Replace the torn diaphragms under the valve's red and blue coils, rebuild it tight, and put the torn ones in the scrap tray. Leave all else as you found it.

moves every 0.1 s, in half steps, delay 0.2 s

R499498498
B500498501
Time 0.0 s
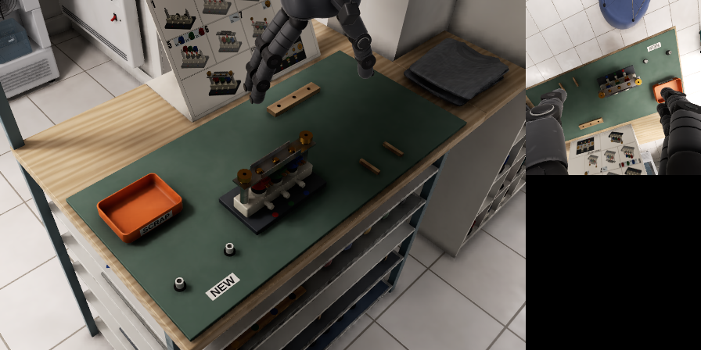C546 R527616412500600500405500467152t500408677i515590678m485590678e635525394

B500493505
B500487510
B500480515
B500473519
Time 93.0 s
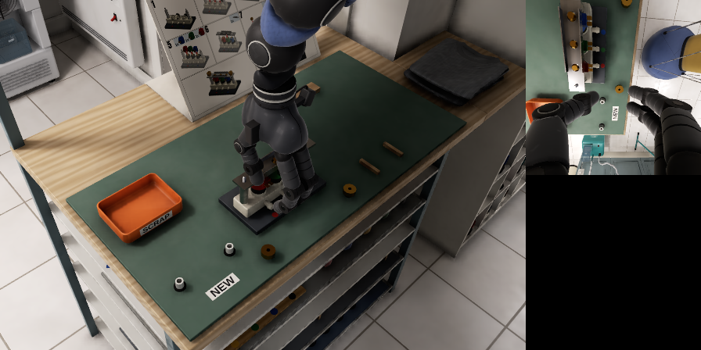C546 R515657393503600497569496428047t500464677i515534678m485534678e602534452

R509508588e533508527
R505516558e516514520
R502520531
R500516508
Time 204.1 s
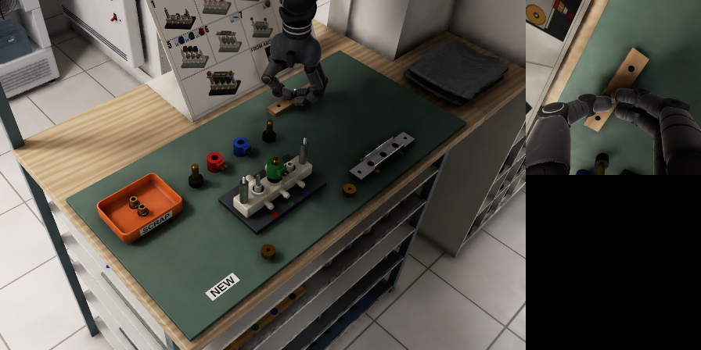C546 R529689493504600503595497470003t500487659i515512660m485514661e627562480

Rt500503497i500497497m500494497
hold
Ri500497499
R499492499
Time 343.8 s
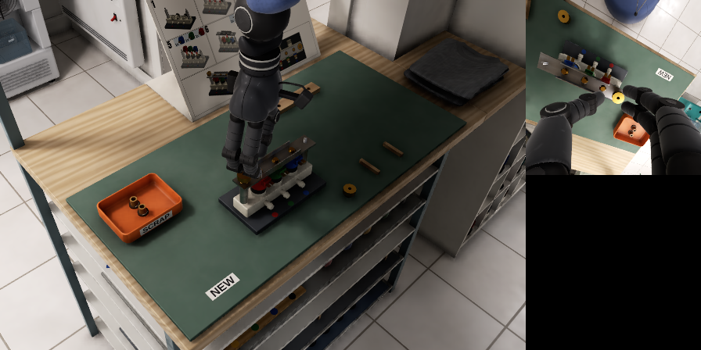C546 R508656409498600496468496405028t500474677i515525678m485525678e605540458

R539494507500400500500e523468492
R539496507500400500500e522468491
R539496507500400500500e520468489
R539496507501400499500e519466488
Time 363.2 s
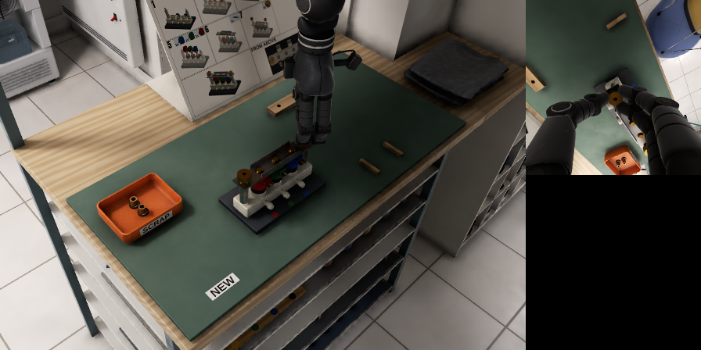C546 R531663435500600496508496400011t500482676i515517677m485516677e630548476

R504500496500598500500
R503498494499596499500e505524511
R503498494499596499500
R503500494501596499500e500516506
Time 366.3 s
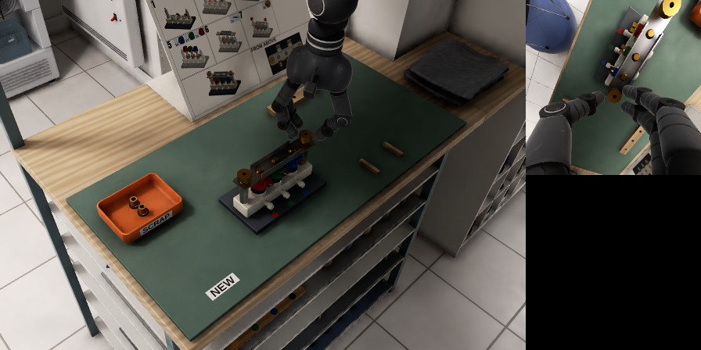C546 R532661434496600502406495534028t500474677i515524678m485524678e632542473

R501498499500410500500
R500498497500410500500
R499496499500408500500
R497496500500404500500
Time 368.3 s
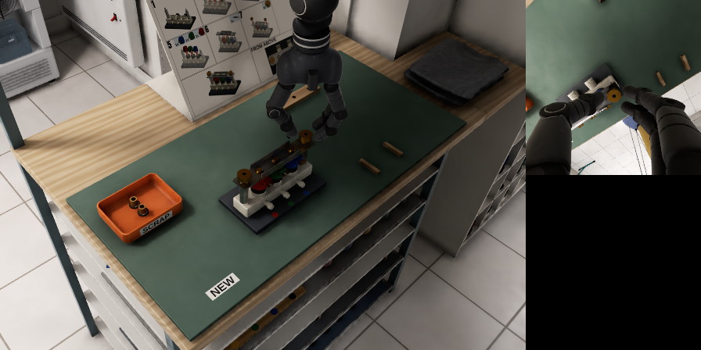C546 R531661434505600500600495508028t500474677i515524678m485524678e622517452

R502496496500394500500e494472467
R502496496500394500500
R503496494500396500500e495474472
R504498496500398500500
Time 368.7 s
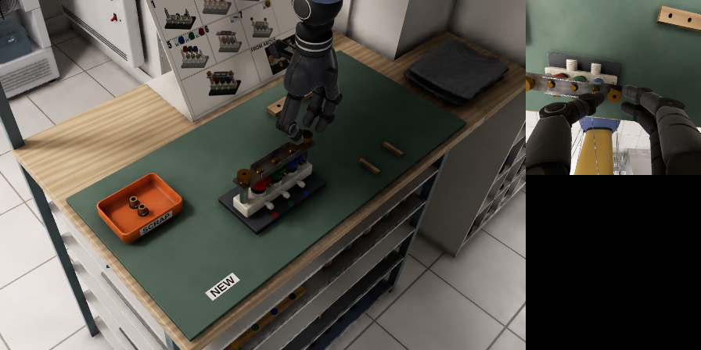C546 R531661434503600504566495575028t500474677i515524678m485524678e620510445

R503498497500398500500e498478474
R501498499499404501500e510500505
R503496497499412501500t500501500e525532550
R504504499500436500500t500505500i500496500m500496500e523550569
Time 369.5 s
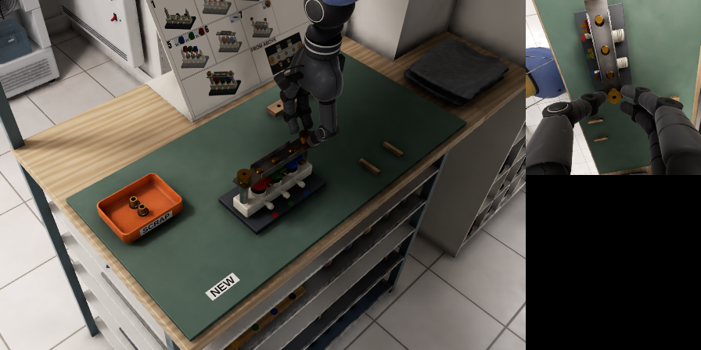C546 R532663434497600503450496586021t500478677i515521678m485521678e624511448

R500498497t500498500i500496500m500496500
Rt500505498i500497499m500498499
Rt500514495i500493497m500493497
Rt500520492i500488495m500488495
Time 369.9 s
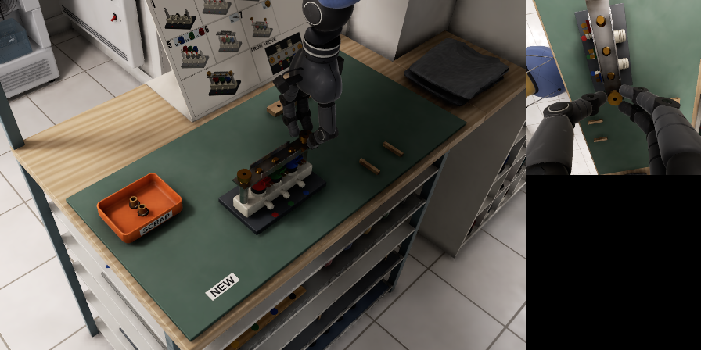C546 R532663434498600504450496586018t500478677i515518678m485519678e624514451

R500498497500518500500i500487495m500486495e503528527
R499500499500544500500t500518493i500486495e506552550
R499500499500568500500m500486495e505572561
R499500499500584500500i500487495
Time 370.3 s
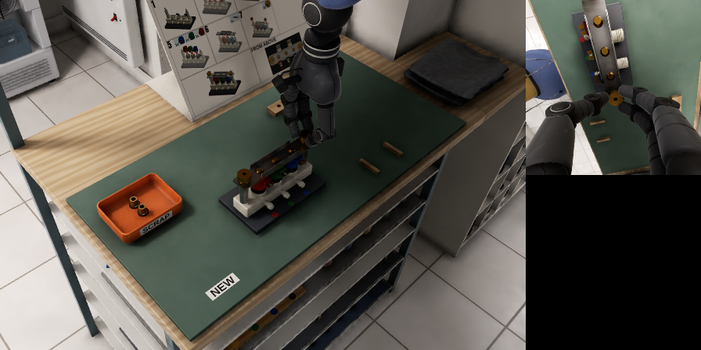C546 R532663433498600504458496590014t500482676i515518677m485519677e624516452

R499500499500592500500
R499498499501598499500
R499500499501604499500
R500500500501606499500e492532518
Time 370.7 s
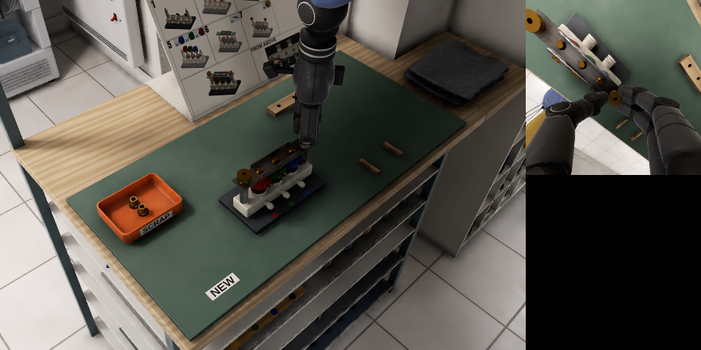C546 R531663434501600504516496599013t500481676i515517677m485518677e625527461

R500498500500606500500
R501500501501606499500
R503500500501606499500e498532518
R503500500501604499500
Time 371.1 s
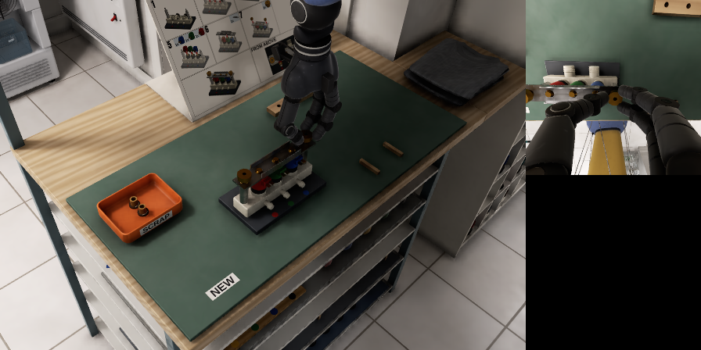C546 R531663434503600502580496560013t500481676i515517677m485518677e624533465

R503500500500598500500e504518513
R503500500500594500500
R504500499501596499500e505522514
R504500499501600499500
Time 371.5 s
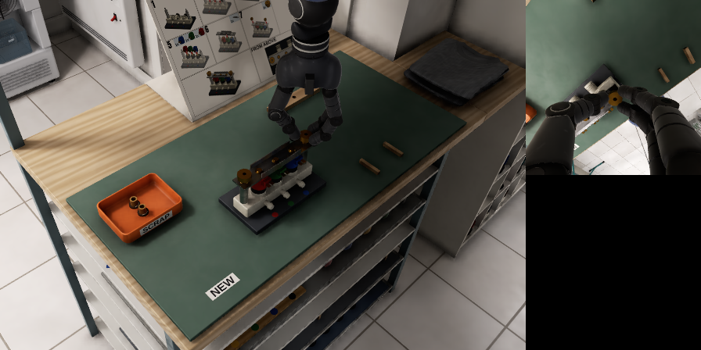C546 R531663435504600499599496491013t500481676i515516677m485518677e625538469

R504500499500602500500
R504500499500602500500e513534523
R506500497499602499500
R504500496499600499500e512530519
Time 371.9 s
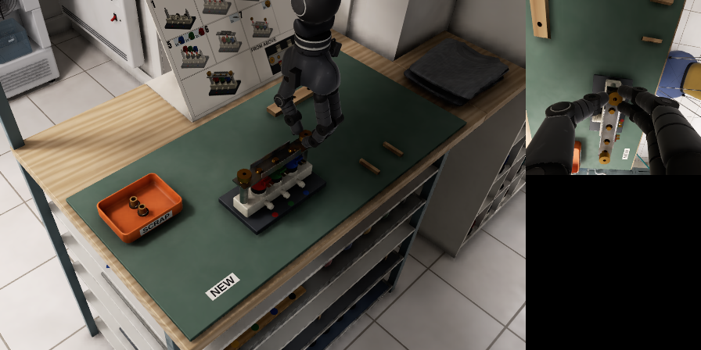C546 R531663435502600497568496427013t500481676i515516677m485518677e627544472

R504500496500600500500
R504500496501600499500
R504500496499598499500e509528516
R503500494500596500500
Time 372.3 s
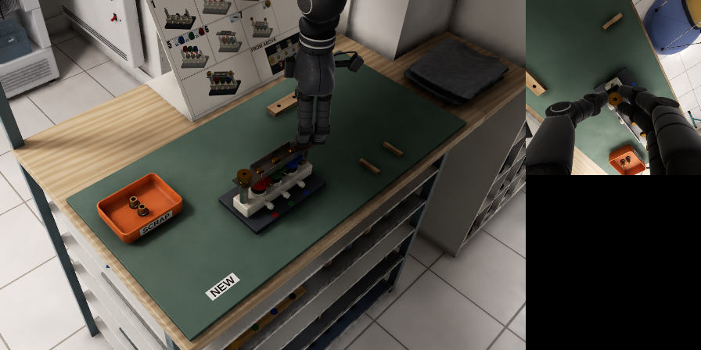C546 R532663435499600496502496400013t500481676i515516677m485518677e630549476

R503500494500596500500
R503500494500598500500e507522510
R502500496500596500500
R500500494500596500500
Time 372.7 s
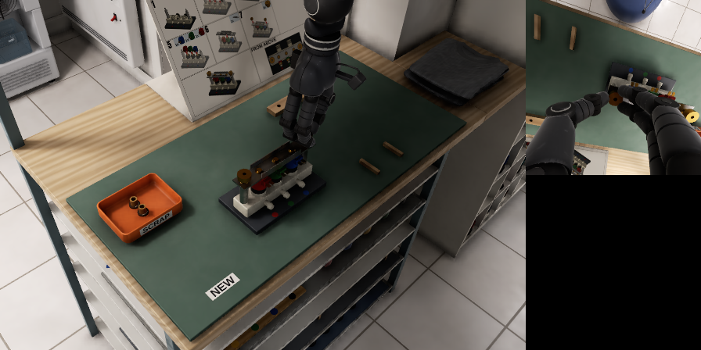C546 R532663435497600496444495417013t500482676i515516677m485518677e632554479

R500500494500596500500e498520507
R500500494500598500500
R499500496500596500500e494514503
R499500496500592500500e493500498
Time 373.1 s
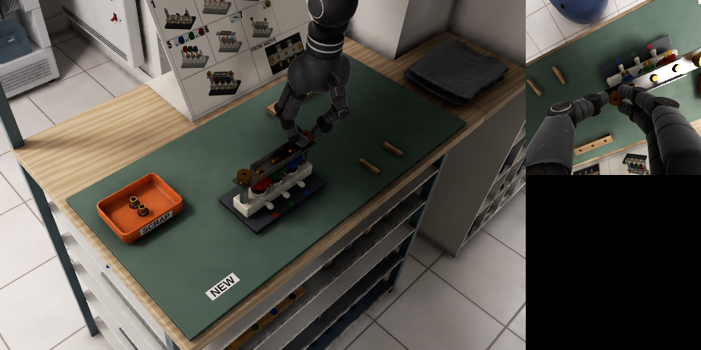C546 R532663434495600499402495482013t500482676i515517677m485518677e633557480

R499500496500586500500t500515494i500491497m500489496e490482490
R500500497500566500500t500506498i500496499m500496499e493464484
R500500497500542500500t500499500i500501500m500501500e498460483
R500500500500520500500t500498500i500502500m500502500
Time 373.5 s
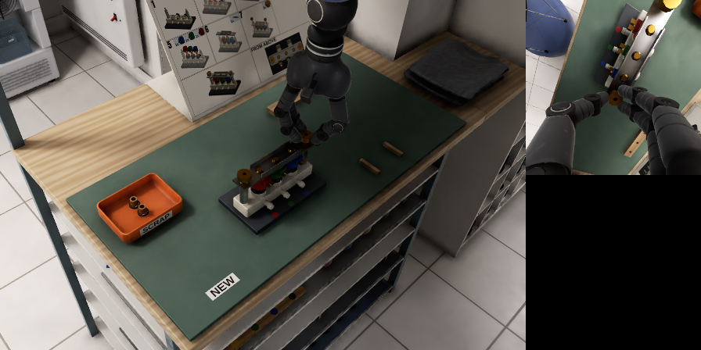C546 R532663434496600502408495539013t500482676i515517677m485518677e631556480

Rt500497500i500503500m500503500
Rt500496500i500504500m500504500
Ri500503500m500503500
R500496494i500502500
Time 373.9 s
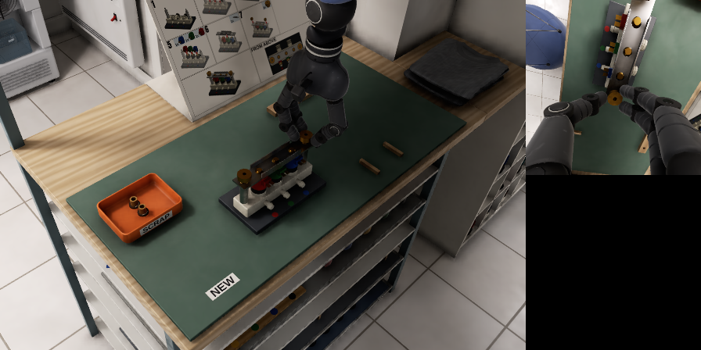C546 R532664434496600502417496556020t500478677i515520678m485521677e630551477

Rt500499500
Rt500499500i500501500m500501500
R499498496t500499500i500502500
Rt500499500
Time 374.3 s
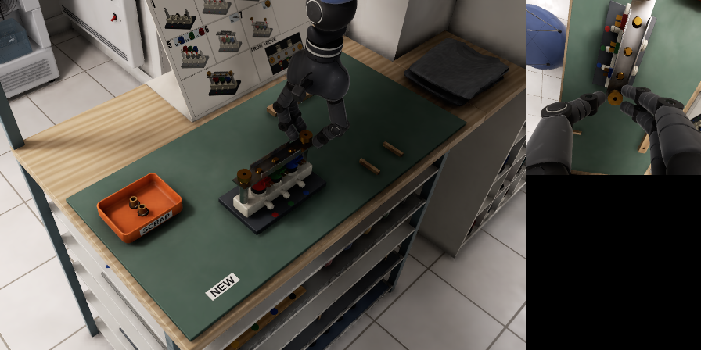C546 R532664434496600502417496556024t500476677i515522678m485523678e631551477

Rt500499500
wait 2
R500490497500498500500e502484493
R500484497500490500500e505462485
R500482497500462500500e506458483
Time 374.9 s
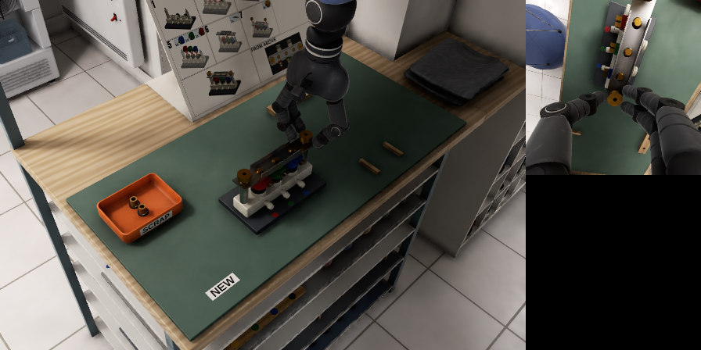C546 R532664434496600502417496556027t500474677i515524678m485524678e630551477

R501490499500432500500e510472490
R503496500500414500500e510484496
R501498501500406500500
R499496499500406500500
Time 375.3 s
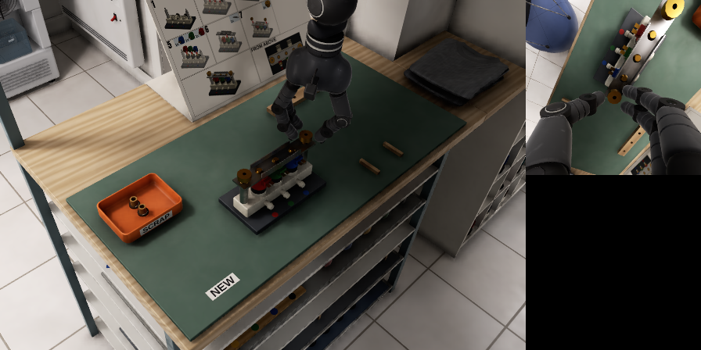C546 R532662434496600501403496524027t500474677i515524678m485524678e631543474

R499498499500410500500
R499498499500412500500
R499496499500408500500
R499496499500404500500
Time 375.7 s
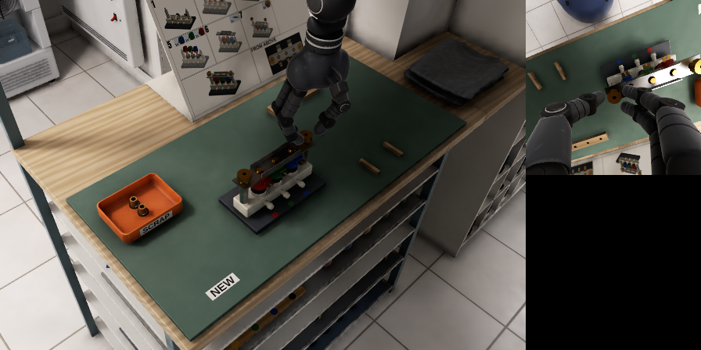C546 R532662434496600498409496458027t500474677i515524678m485524678e632541473

R499496499500402500500e495484489
R497498500500404500500
R497496497500402500500e488476481
R497498497500402500500
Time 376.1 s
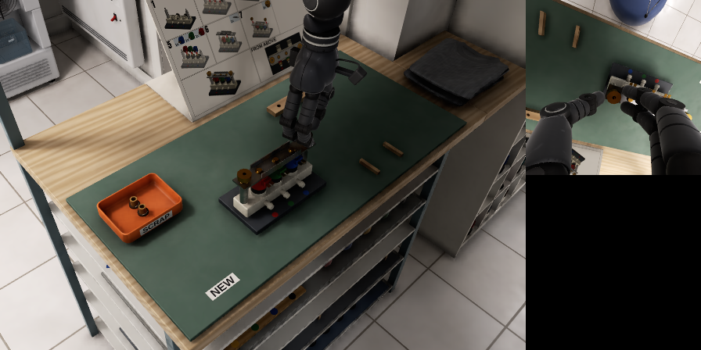C546 R532662435498600496450496414027t500474677i515524678m485524678e632538471

R497496497500402500500e484472477
R499498496500402500500
R497496497501400501500e481470474
R499496496500398500500
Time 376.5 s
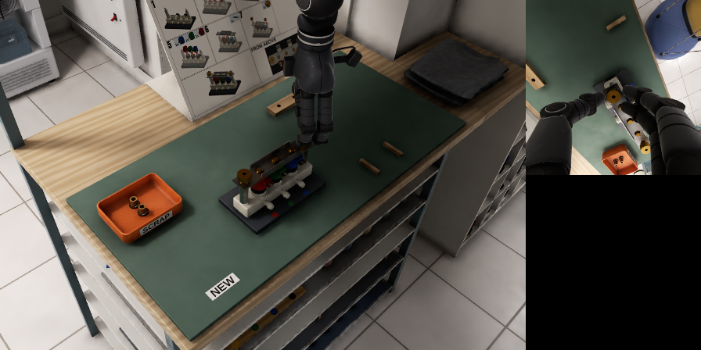C546 R531662435502600496528495404027t500474677i515524678m485524678e629532467

R499496496500398500500e480470470
R497498494500398500500
R499496493500398500500e483468467
R500496494500398500500
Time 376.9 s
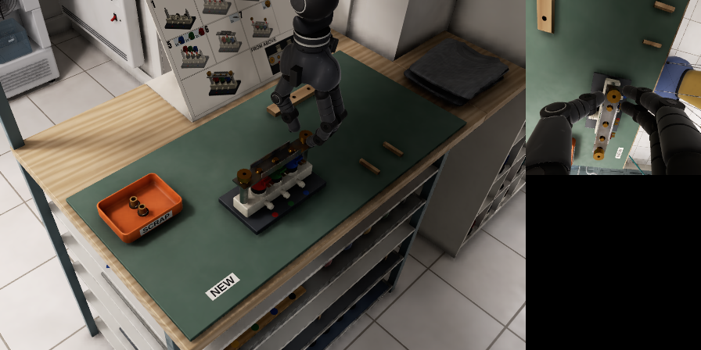C546 R531661435504600497580495440027t500474677i515524678m485524678e625525460

R500496494499396501500e487468466
R500498494499394501500
R502496496501394501500
R503498494501394501500e491470467
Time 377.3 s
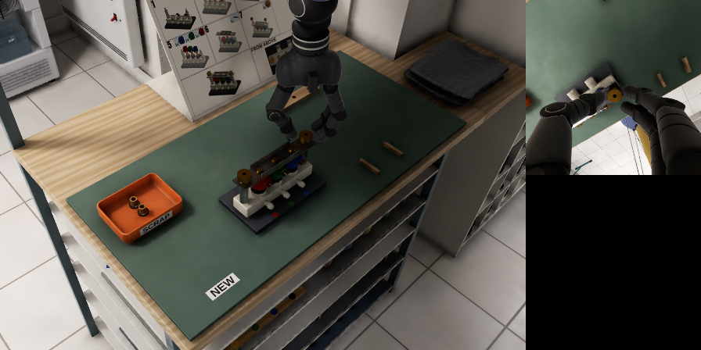C546 R531661434505600500599495511027t500474677i515524678m485524678e621518453

R503498494500394500500
R502496496500394500500
R503496497500398500500e498476472
R503498497500398500500
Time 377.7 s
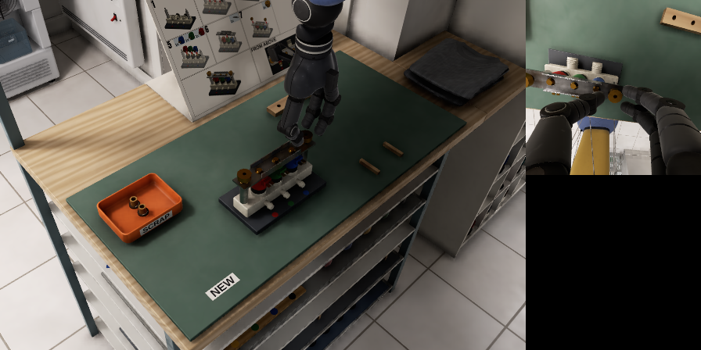C546 R531661434503600504554495584027t500474677i515524678m485524678e620511445

R502496496500398500500
R503496497500404500500e512506516
R503498497499414501500t500502500i500499500m500499500e525538559
R503506500499442501500t500505500i500496500m500496500e522550567
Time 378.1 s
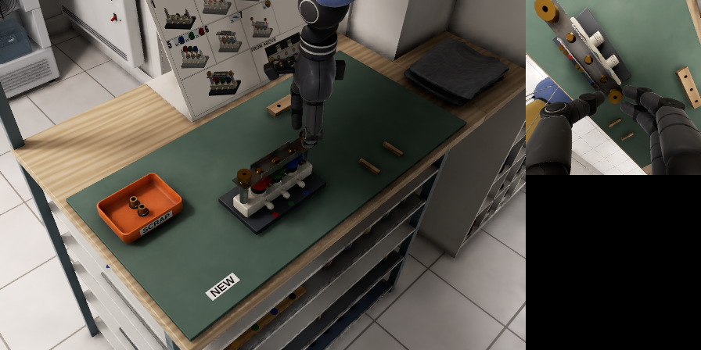C546 R532661433500600505483495598027t500474677i515524678m485524678e620505439

R503512500500472500500e507542545
R502510496t500505500i500496500m500496500e499532528
R500504494501498499500t500505500i500496500m500496500e499526523
Rt500505500i500496500m500496500e499518517
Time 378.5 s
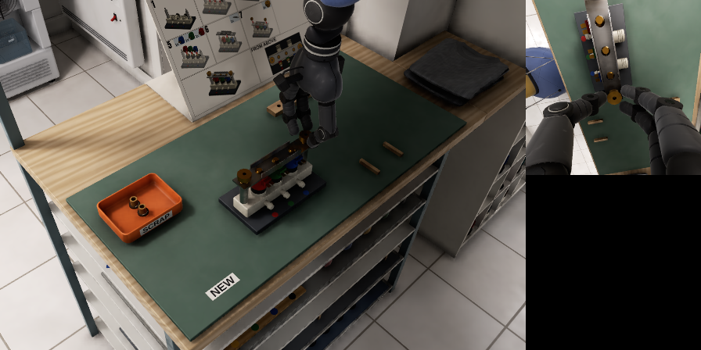C546 R532663434498600503450496586020t500479677i515521678m485521678e624512449

Rt500499500i500496501m500501501
Rt500502499i500499500m500499500
Rt500510496i500495498m500494498
Rt500516494i500492496m500489496
R500498497i500491496
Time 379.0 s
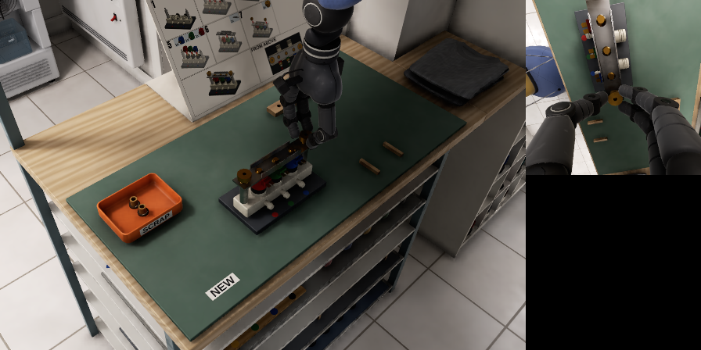C546 R532664434498600504450496586014t500481677i515518678m485519678e624515452

R500498497500510500500t500515494i500490496m500489496e501518516
R499498499500536500500t500516493i500489496m500488496e505542537
R499496499500564500500t500513495i500491497m500490497
R497496497500584500500t500515494i500490497m500489496
R497496497500596500500t500517493i500489496m500488496
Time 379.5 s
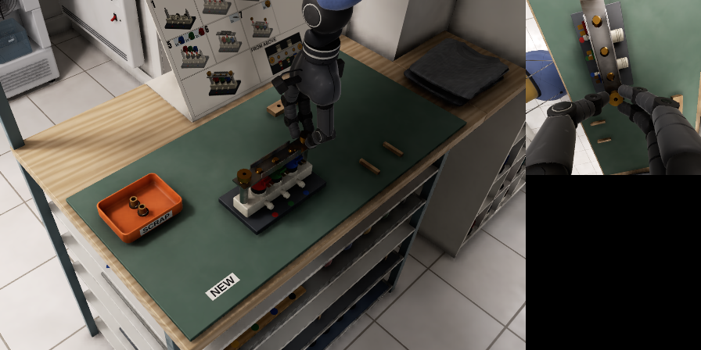C546 R532664433498600504455496589012t500483676i515517677m485518678e625519455

R499498499501602499500t500519492i500487495m500486495
R499498499501604499500e490528518
R499498499501604499500
R501498499503604500500
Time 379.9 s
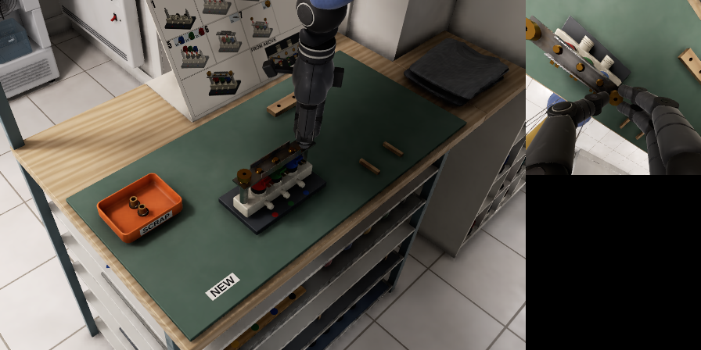C546 R531664433501600504515496599011t500483676i515517678m485517678e624526460

R501498499500606500500e499534520
R501498499500604500500
R501498499500606500500
R503498497501604499500
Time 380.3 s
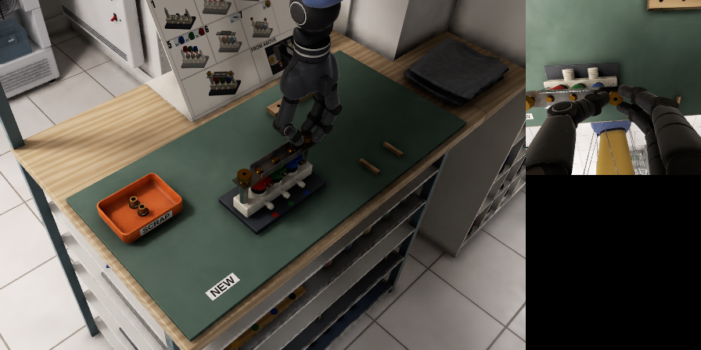C546 R531664434504600502585496553011t500483676i515517677m485517678e623531464

R504498499501602499500e505532523
R503498497500596500500
R504498496500592500500e508514512
R504498496499592499500
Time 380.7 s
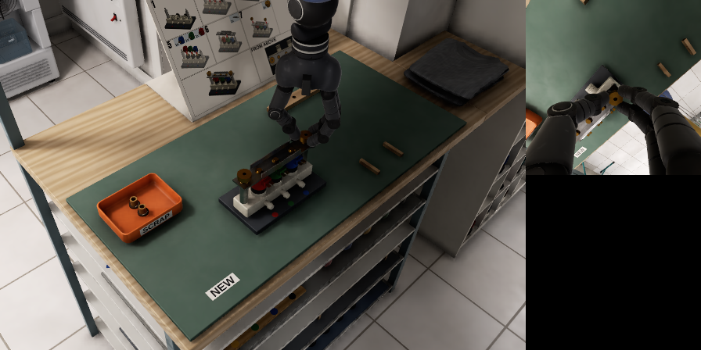C546 R531664434504600499599496488011t500483677i515516677m485516678e625538468

R504498496499596499500e509524516
R504498496500598500500
R504498493501600499500
R504498493499598499500e512532519
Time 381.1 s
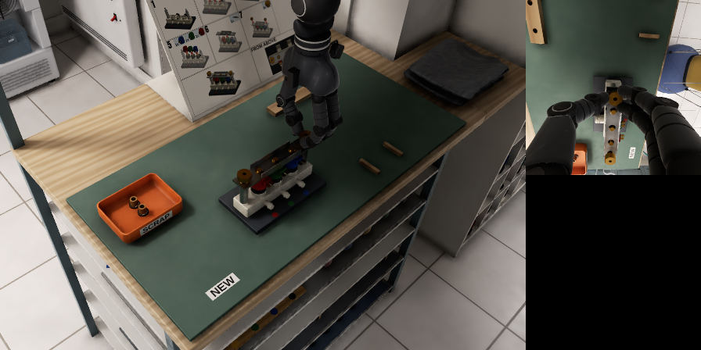C546 R531664435502600496562496422011t500483677i515516677m485516678e627542472

R504498493500598500500e514528517
R504498493500596500500e511528517
R502498493500594500500e509526516
R502498493500596500500
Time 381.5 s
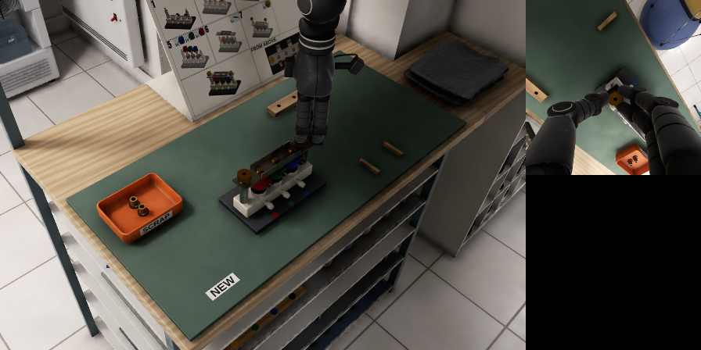C546 R532664435499600496494496400011t500483677i515516677m485516678e631547476

R502498493500596500500
R502498493500596500500e505522511
R500498492500596500500
R500498492500594500500e501516507
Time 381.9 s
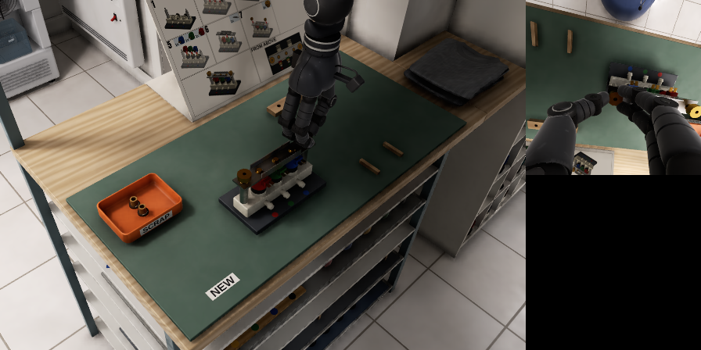C546 R532664435497600497438496422011t500483677i515516677m485516678e632552478

R499498493500596500500
R499498493500596500500
R499498493500596500500e494518505
R500498494500592500500t500514494i500491497m500490496e493508501
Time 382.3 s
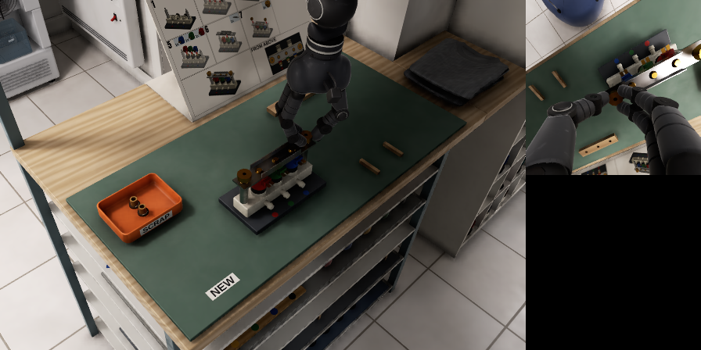C546 R532664434496600500401496489011t500483677i515516677m485517678e632555479

R499498496500568500500t500505498i500497499m500497499e495490494
R499498496501540501500t500499500i500501500m500501500e499476490
R500498497501518501500t500498500i500502500m500502500
Rt500497500i500503500m500503500
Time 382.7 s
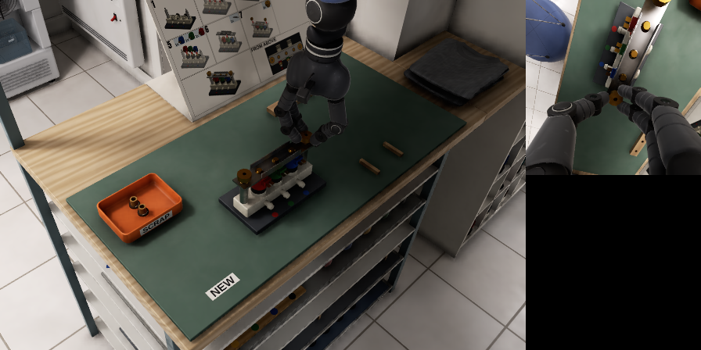C546 R532664434496600502411496546011t500483677i515516677m485517678e630556479

Rt500496500i500504500m500504500
Rt500493500i500507500m500507500
Rt500495500i500507500m500504500
Ri500503500
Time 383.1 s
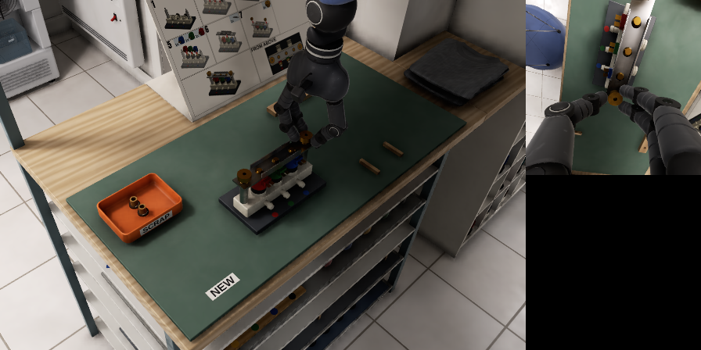C546 R532664434496600503418495557018t500479677i515519678m485520678e630554478

hold
R501498499
hold
hold
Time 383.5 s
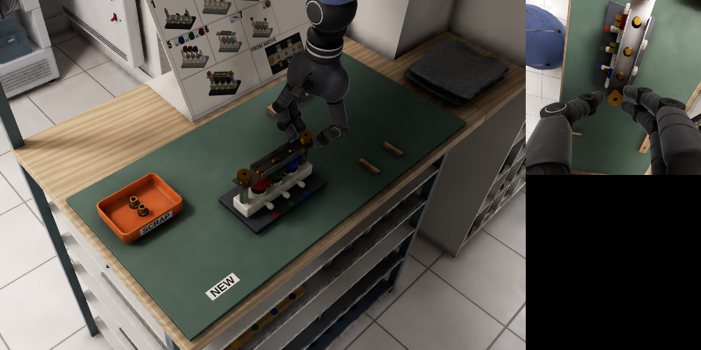C546 R532664434496600503417495556028t500474677i515525678m485524678e630554478

hold
R500490497500496500500e503484494
R500484497500488500500e505464487
R500482497500462500500e508458485
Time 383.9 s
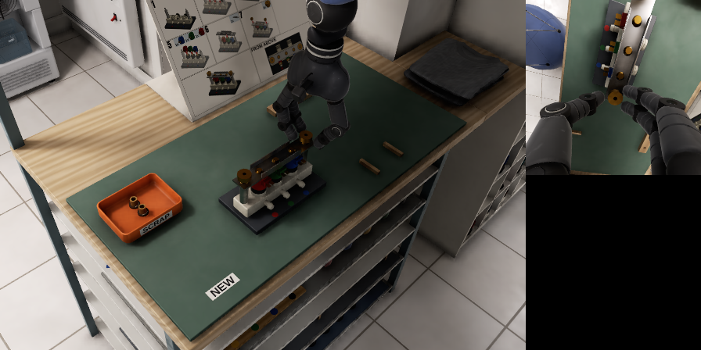C546 R532664434496600502417495556028t500474677i515525678m485524678e631554478

R501490499500434500500e510472490
R501496501500414500500e510484496
R500496503500406500500
R500498500500404500500e506490497
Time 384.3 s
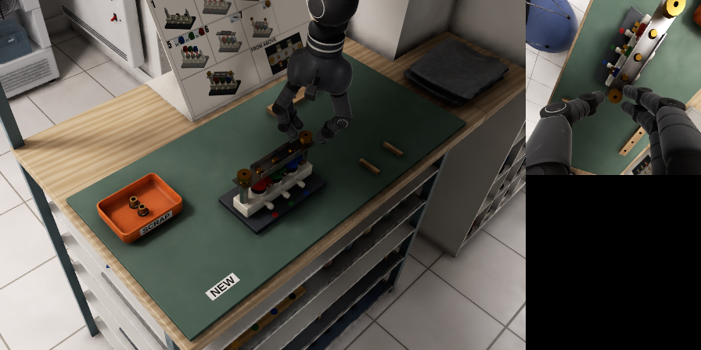C546 R532662434496600502406496533028t500474677i515525678m485524678e632546475

R499498499500402500500
R499496499500402500500
R499496499500408500500
R499498499500412500500
